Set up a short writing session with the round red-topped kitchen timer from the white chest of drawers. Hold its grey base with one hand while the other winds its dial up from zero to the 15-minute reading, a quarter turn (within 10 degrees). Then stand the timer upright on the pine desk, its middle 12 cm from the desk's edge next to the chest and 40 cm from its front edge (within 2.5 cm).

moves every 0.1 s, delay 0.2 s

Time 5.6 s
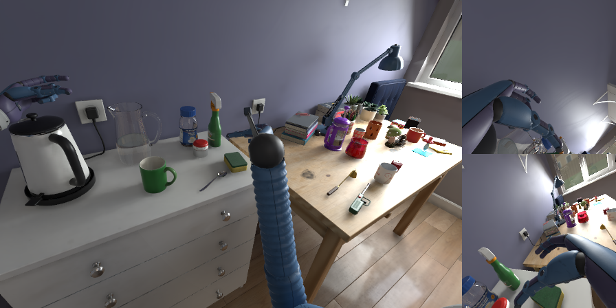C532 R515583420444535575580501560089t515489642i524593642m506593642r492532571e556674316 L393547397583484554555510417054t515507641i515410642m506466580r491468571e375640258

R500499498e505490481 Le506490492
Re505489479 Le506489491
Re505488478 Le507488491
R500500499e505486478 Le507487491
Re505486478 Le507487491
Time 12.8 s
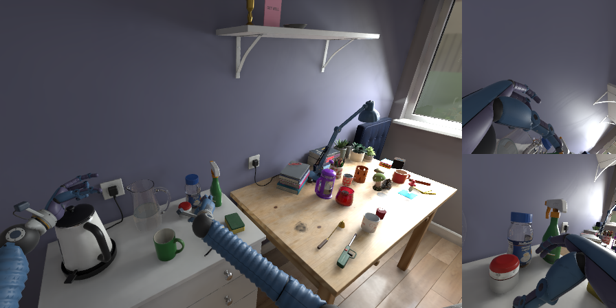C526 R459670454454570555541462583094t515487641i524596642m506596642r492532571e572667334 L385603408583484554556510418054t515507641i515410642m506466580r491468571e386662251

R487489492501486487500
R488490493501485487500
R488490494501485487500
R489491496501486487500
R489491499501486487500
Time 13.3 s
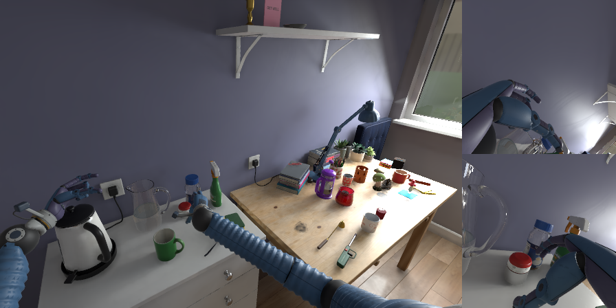C526 R453666450459579545508454588094t515487641i524596642m506596642r492532571e579657346 L385603408583484554556510418054t515507641i515410642m506466580r491468571e386662251

R490492501501485487500
R492493503501485486500
R493495506501486486500
R493495509500486487500
R494496511500486487500e499469525
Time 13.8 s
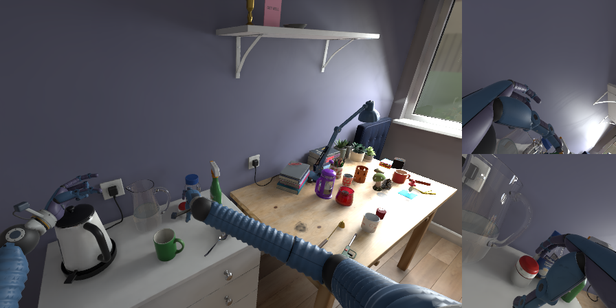C526 R448664451470587538474454585094t515487641i524596642m506596642r492532571e582644358 L385603408583484554556510418054t515507641i515410642m506466580r491468571e386662251

R495497512501486487500e498469524
R496497512501486487500
R495497511501487488500
R496497509500490491500
R498497506500492493500
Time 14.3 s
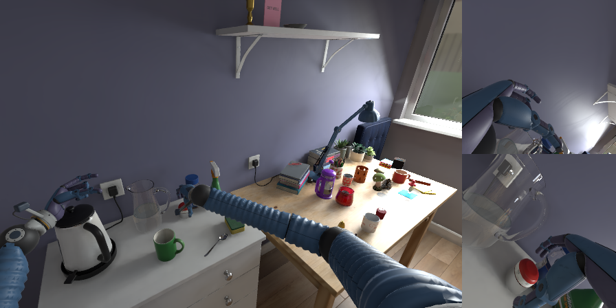C526 R446664457483592534444462574094t515487641i524596642m506596642r492532571e580629369 L385604408583484554556510418054t515507641i515410642m506466580r491468571e386662251

R499497503
hold
R500498498500500500500
R500498498
hold
hold
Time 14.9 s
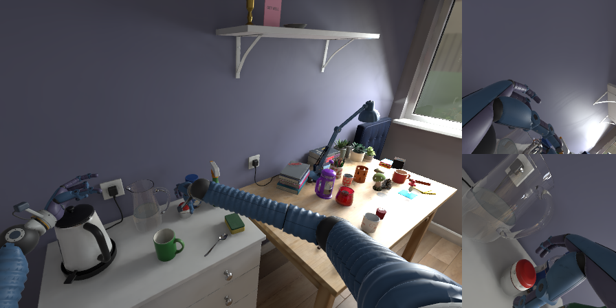C526 R446664459486593533437466569094t515487641i524596642m506596642r492532571e579625372 L385603408583484554556510418054t515507641i515410642m506466580r491468571e386662251

hold
R499497498
R498497498
hold
R500498499
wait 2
R500505499
R500512500
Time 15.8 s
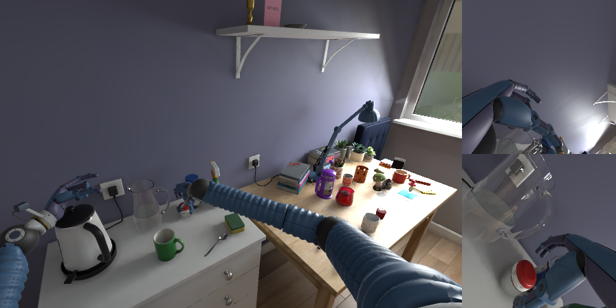C526 R446664459486593533437466570094t515487641i524596642m506596642r492532571e579626372 L385603408583484554556510418054t515507641i515410642m506466580r491468571e386662251

R499516501500499500500
R499516501
R500514501
R500510500
R500504499
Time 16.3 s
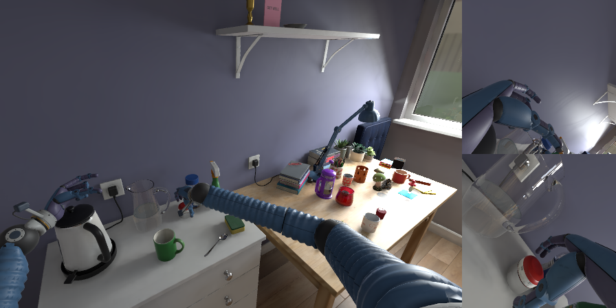C526 R445671460486594533436466569094t515487641i524596642m506596642r492532571e578628371 L385604408583484554556510418054t515507641i515410642m506466580r491468571e386662251

hold
hold
Rt500501502i500498500m500498501
Rt500503502i500495500m500495500
Rt500505499m500495500
Rt500505499i500495500m500495500
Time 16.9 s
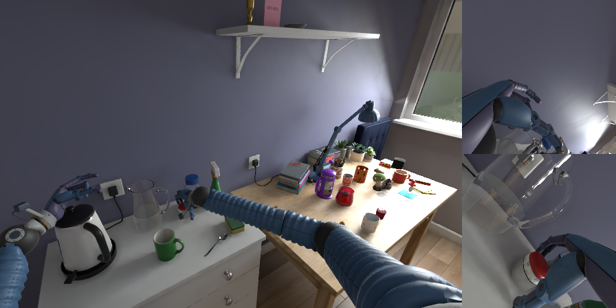C526 R446674460486593533436466569094t515487642i524595642m506596642r492532571e578629370 L385603408583484554556510418054t515507641i515410642m506466580r491468571e386662251

Ri500495500m500495500
Ri500495500m500495500
Ri500495500m500495500
Rt500504499i500495500m500495500
Rt500503500i500495500m500495500
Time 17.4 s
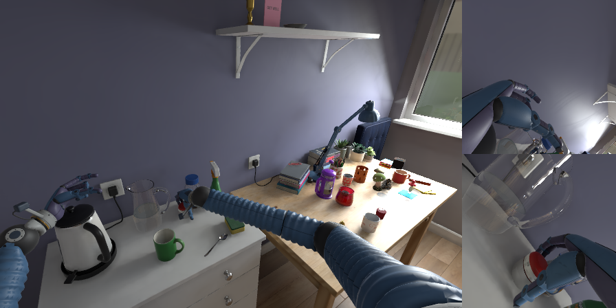C526 R446674460486593533436466569080t515491642i524586642m506586642r492532571e578629370 L385603408583484554556510418054t515507641i515410642m506466580r491468571e386662251

Rt500503500i500495500m500495500
Rt500503500i500501500m500495500
Rt500502501i500499500m500499500
Rt500506502i500496499m500497499r500500498
Rt500511503i499492499m500495498r500500496
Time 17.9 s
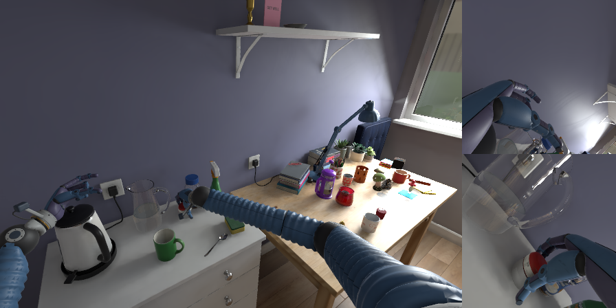C526 R445674460486593533436466569072t515494642i524583642m506581643r492532571e578629370 L385603408583484554556510418054t515507641i515410642m506466580r491468571e386662251

Rt500511503m500494498
R503493496r500500496
R507488493m500494499r500501496
R514487489i500493499
R520489484r500501497e522494497
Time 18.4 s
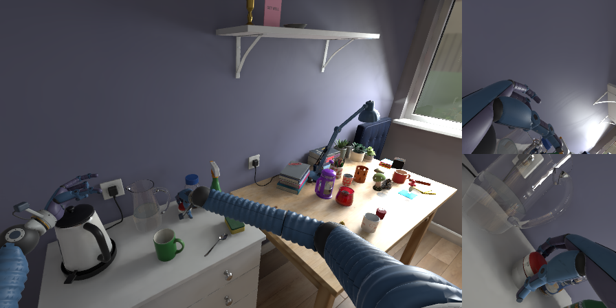C526 R446674460486593533436466569068t515498643i523581642m506580642r492532566e579629370 L385604408583484554556510418054t515507641i515410642m506466580r491468571e386662251

R524492481t499508501r500501497e527495495
R525496479e527497492
R522502481500500500500i499493499r500501497e523500491
R518504486e517500493
R511507491t501509502r499502498e509502495
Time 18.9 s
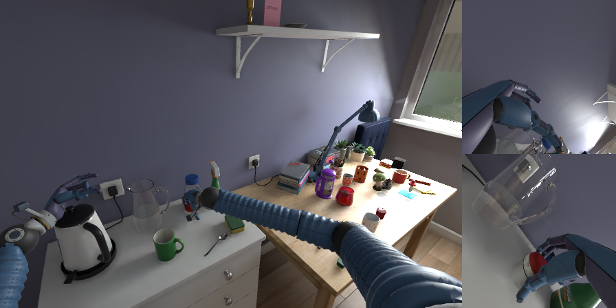C526 R457670451486593533436466569069t515497643i524581642m506580642r491533560e594627366 L385603408583484554556510418054t515507641i515410642m506466580r491468571e386662251

R504507495e502503497
R500503497
R500500498 L499498498
hold
hold
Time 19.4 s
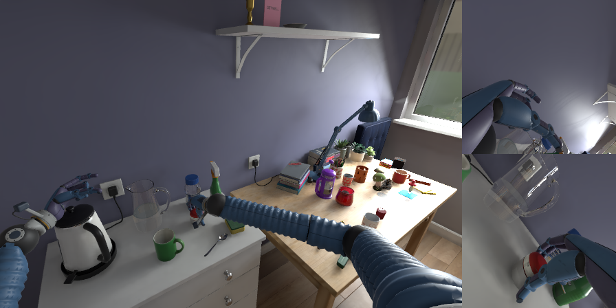C526 R461674448486593533436466569069t515497643i524581642m506580642r491536558e597627364 L385604408583484554556510418054t515507641i515410642m506466580r491468571e386662251

hold
R500498499t500504501i500497500m500497500 L500498499
Rt499500500i500499500m500499500
Rt500499500i500501500m500501500
Rt500499502
Rt500499503i500501500m500501500
Rt500498501i500501500m500501500
Rt500494497i500505500m500505500r500500501
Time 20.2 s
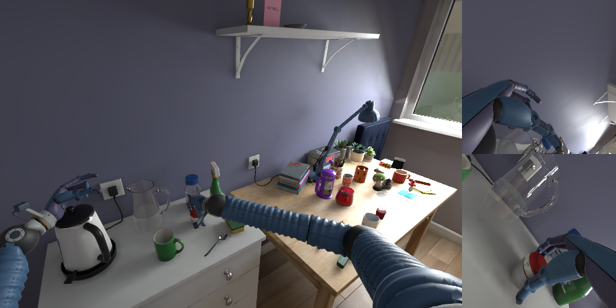C526 R461674449486593533436466569072t515495644i524583642m506581642r490536558e597627364 L385604408583484554556510418054t515507641i515410642m506466580r491468571e386662251

Rt500490497i500510500m500510500r500498506
Rt500493498i500510500m500511500r501496508
Rt500495499r501497508
Rt500500499r500499506
Rr500500504
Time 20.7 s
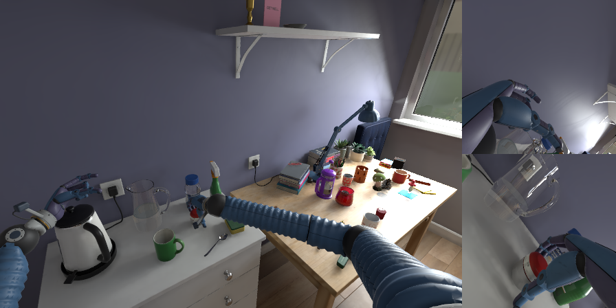C526 R461674448486593533436466569092t515486642i524593642m506593642r491532565e597627364 L385604408583484554556510418054t515507641i515410642m506466580r491468571e386662251

R500498499500502502500
R500497499499505505500t500501500
R499496498498508508500
R499496497498511511500t500501501
R499496497498512513500t500501500
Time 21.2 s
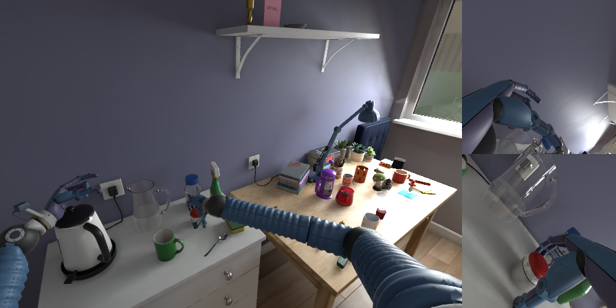C526 R461674449483593532441464572092t515487643i524594642m506594642r491532570e597630362 L385604408583484554556510418054t515507641i515410642m506466580r491468571e386662251

R500497497497513514500
R500496498497514514500
R500497498498514514500
R500498498498513513500
R501499498497513513500e489525482
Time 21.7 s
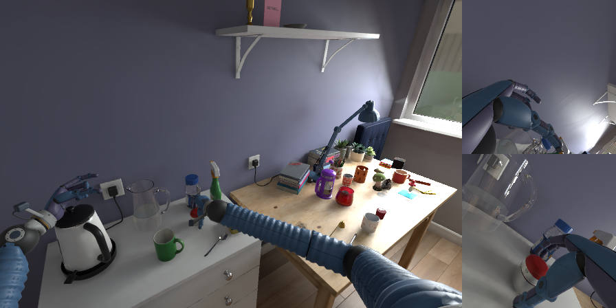C526 R461673448470590532466458584091t515488643i524594642m506594642r491532570e595640355 L385603408583484554556510418054t515507641i515410642m506466580r491468571e386662251

R501499498497514514500
R501499498498514514500
R501500497498513513500
R502500498498513513500e483524479
R502501498497514514500
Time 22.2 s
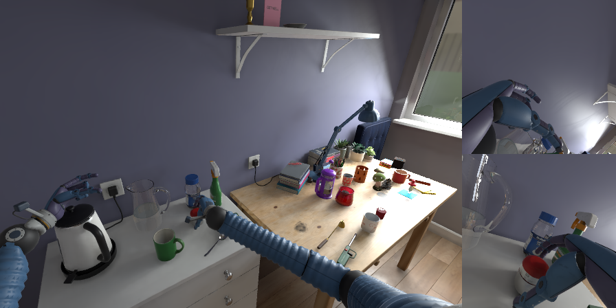C526 R460672448455581537501459591092t515488643i524594642m506594642r491532570e589656342 L385603408583484554556510418054t515507641i515410642m506466580r491468571e386662251

R501501498497514514500
R501502498497514514500
R501502499498514513500e475521478
R500504498498514513500
R499504498498513513500
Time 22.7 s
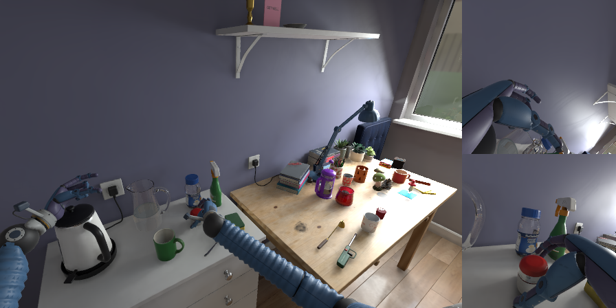C526 R461673448446571545533469589091t515488643i524594642m506594642r491532570e579669330 L385603408583484554556510418054t515507641i515410642m506466580r491468571e386662251

R498505498497513514500
R498505499497514514500
R497505499497514513500e468514480
R497505498498512512500
R498504499499510510500 L500498498
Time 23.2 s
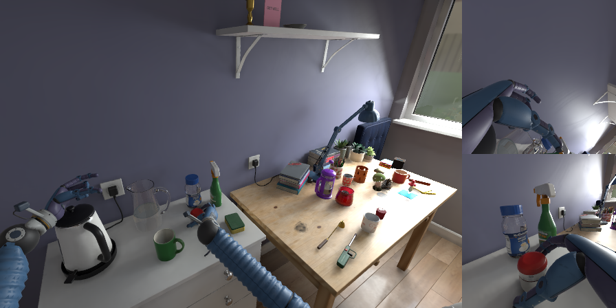C526 R461676449441560555559485579091t515488643i524594642m506594642r491532570e564678318 L385603408583484554556510418054t515507641i515410642m506466580r491468571e386662252

R498504498499508507500
R499501499499505504500
R499499499
R500498499500501501500
hold
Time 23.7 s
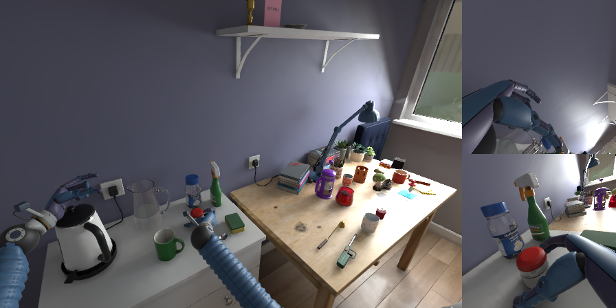C526 R460678449442553561571497570091t515488643i524594642m506594642r491532570e557681313 L385603408583484554556510418054t515507641i515410642m506466580r491468571e387662252

R500498499
hold
hold
hold
R500498500
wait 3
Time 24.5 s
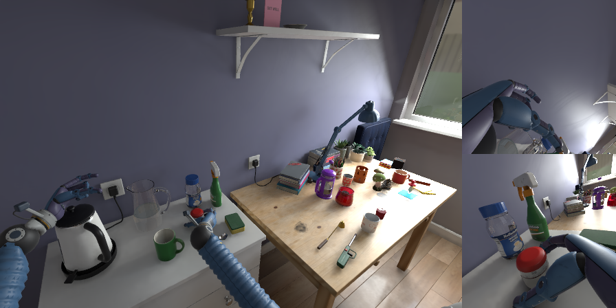C526 R460678449442553562571497570091t515488643i524594642m506594642r491532570e556681313 L385603408583484554556510418054t515507641i515410642m506466580r491468571e387662252

Rt500502500i500497500m500497500
Rt500505499i500495500m500495500
Rm500495500
Ri500495500m500495500
Rt500500499i500495500m500495500
Rt500503498i500495500m500495500
Rt500505499i500495500m500495500
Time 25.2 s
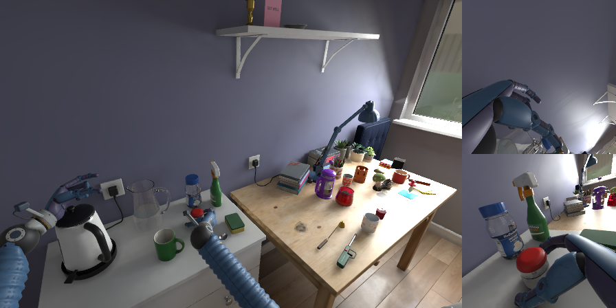C526 R460678449442553562571497570083t515490644i524588642m506587642r491532570e556681313 L385603408583484554556510418054t515507641i515410642m506466580r491468571e387662252

Rt500499500i500495500m500495500
Ri500495500m500499500
Ri500495500
Ri500495500
Rt500504501i499498500m500497499
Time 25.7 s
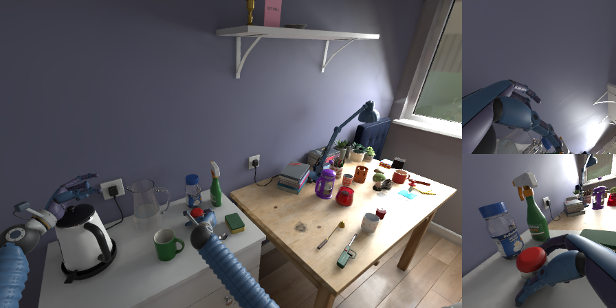C526 R460678449442553562571497570075t515491642i524580642m506582643r491532570e556681313 L385603408583484554556510418054t515507641i515410642m506466580r491468571e387662252

Rt500512503i499495499m500493498r500500498
Rt500520505i499491498m500490498r500500496
R501492498t501520505i499489498m500490498 L507498498501500502500e494498498
R502483496m500489498r500501496 L519497496502500507500e486495492
R504471494501499499500t501515502i499488497r500501496 L531497493504500512500e489497492
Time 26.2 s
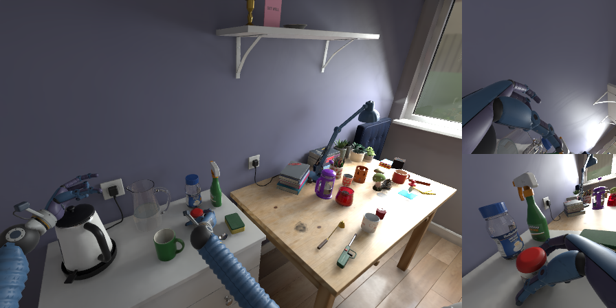C526 R460678449442553562571497570070t514495643i524578642m506580642r491532568e556681313 L385603408583484554556510418054t515507641i515410642m506466580r491468571e387662252

R507461490503497497500e512495509 L541496491505500515500
R510459485505495494500m500489497r500501497e521495509 L549497490505501517500
R512460480507493492500r500501497e529495507 L552496490505501518500
R513463477509491490500e535493506 L552496491505501519500
R513468476510490489500i499489498r500501497e539491506 L552496491505500519500
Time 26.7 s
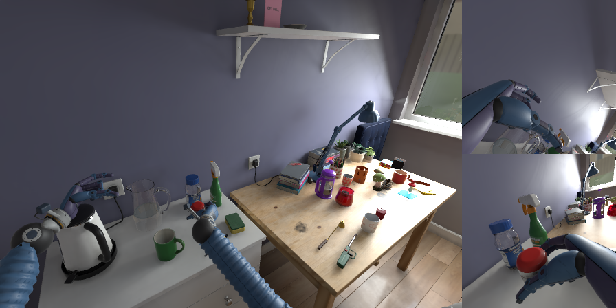C526 R463662444442553562568489573068t514496643i524578642m506580642r491534561e565679316 L405604405585501553551530419054t515507641i515410642m506466580r491468571e383662247

R512471476510490489500e540489506 L552496490506500519500
R512471476510490489500e540487507 L552497489506501519500
R512471476510490488500t501515503m500490497r500501499e540485507 L552496489505501518500
R512472476510490488500e540483508 L552496490505501518500e503497508
R512471477510490489500e541480509 L553496490505501519500e498494509
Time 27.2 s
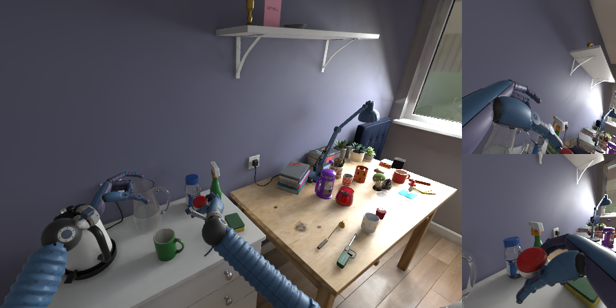C526 R470647432443554561550464579068t514496643i524578642m506580642r491535558e586673318 L432604401580525554536553423054t515507641i515410642m506466580r491468571e385664248

R512472476509490489500e541478510 L552497489505501519500e504496511
R512471476509490489500e541475511 L551497489505501518500e514501513
R512471476510490489500e541472511 L549497490505500517500e518503514
R512473477510491489500e540471511 L543497491505500515500e517502513
R511474478509491490500e537470511 L534497492504501512500e514501511
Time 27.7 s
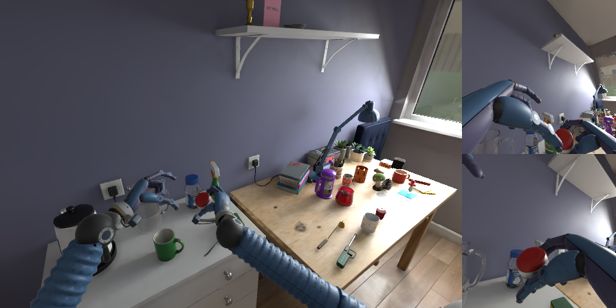C526 R476633420443556561526442577067t514497644i524578642m506580642r491536557e607661323 L459605396569545557515568428054t515507641i515410642m506466580r491468571e390664254

R508477481507492491500e532472509 L522498494502501508500e509500509
R506481484506494493500e525476507 L509497497e503499505
R504487489504496496500e517483504
R502493494502498498500e509492501 L499498498500500500500
hold
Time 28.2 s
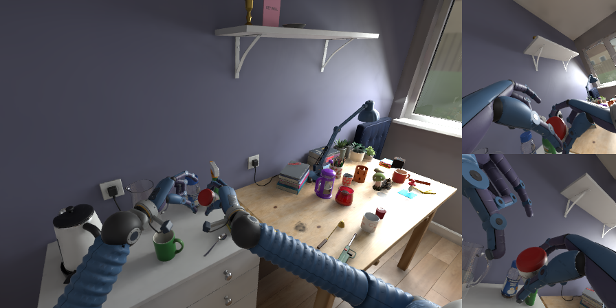C526 R480623411444556561507429571067t515497644i524578642m506580642r491536557e619650327 L471605394561553559504573431054t515507641i515410642m506466580r491468571e394664257

hold
hold
Rt501513502m500491498 L504503504499500500500
L508507509499500501500
L512511513498500501500
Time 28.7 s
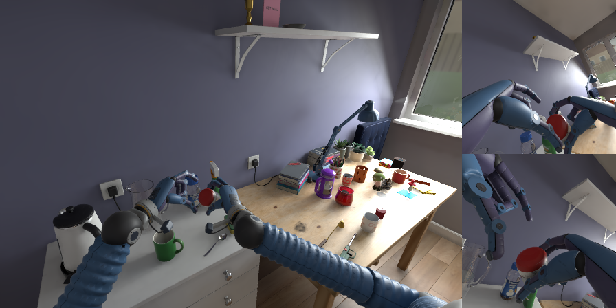C526 R481622410444556561504428569067t515497644i524578642m506579642r491536557e622648328 L471605394561553559504572431054t515507641i515410642m506466580r491468571e394664257

L512514515498500501500
L511515515499500501500
L510514513
L507510510
L504507506
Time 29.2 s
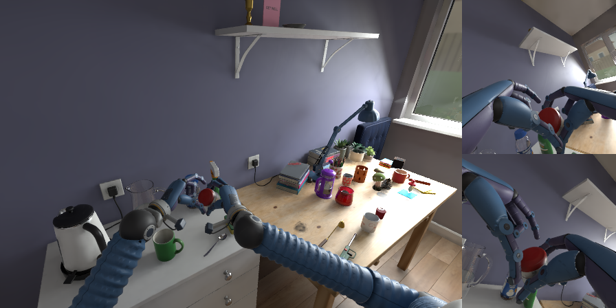C526 R481622410444556561504428570068t515496643i524578642m506579642r491536557e622648328 L477613403561556557502570429054t515507641i515410642m506466580r491468571e400664262

L502503502
hold
L501499499i500503500
hold
hold
Lt500496501i501501501
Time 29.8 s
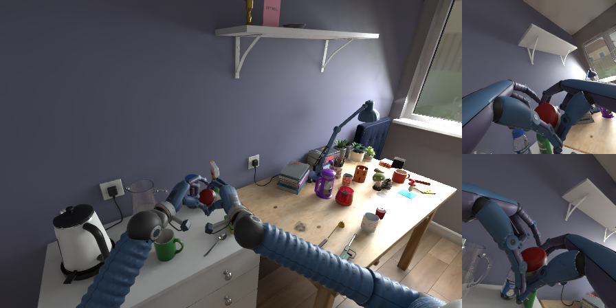C526 R481622410444556561504428570068t515495643i524577642m506579642r491536557e622648327 L478616405560555557503571429055t515507641i514408642m506466580r491468571e401664262

Lt500495501
Lt500495501i501501500
Lt499495501i500499500
Lt499495501
Lt500495501
Rt501513502i499490498 Lt500498500i500504500r500500499
Lt500495501i501509500m500500498r500500498
Lm500500496r500500496
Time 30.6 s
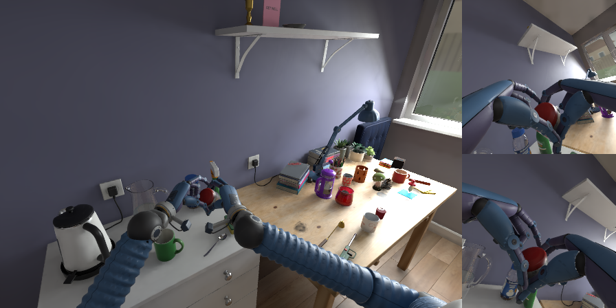C526 R481622410444556561505428570068t515496643i524578642m506579642r491536557e622648328 L478616405560555557502571429049t515500643i515406642m506466580r491468571e401664262

Lt500494501i501509500m500500496r500500496
Lm500500496r500499497
Lm500500497r500499498
Lr500499498
hold
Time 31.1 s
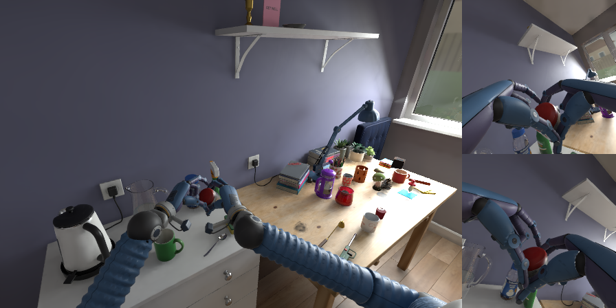C526 R481622410444556561505428570069t515495643i523578643m506579642r491536557e622648327 L478616405560555557503571429047t515499643i515408642m506465574r491467565e401664262

Rt499513502i500489498m500492498
Lm500500499
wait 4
L501498499499500501500
hold
hold
Lt499495501
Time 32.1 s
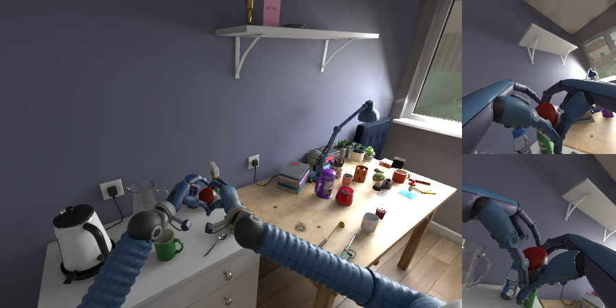C526 R481622410444556561505429570069t515495642i523578643m506580642r491536557e622648327 L478615405560556557503570429046t515498643i515409642m506465573r491467564e402664262

L500499498
hold
Lt500496501
Rt498513503
hold
